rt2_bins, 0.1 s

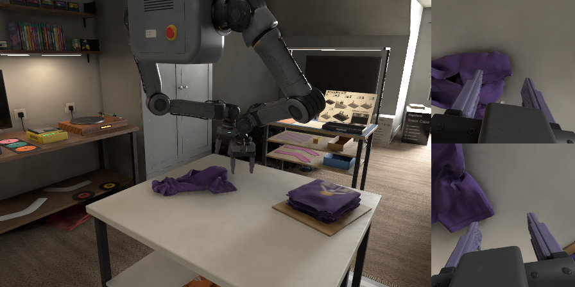R 233 -140 93, 5 3 -100, 68 -73 1, 70. L 366 54 102, -16 9 -98, 82 -55 -19, 60. Base. Camera -818 -774 577, 77 57 -29, 60 -80 1

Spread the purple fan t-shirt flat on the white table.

0 126 132 125 128 129 135 65 127 128 125 129 130 138 93 128 128 128
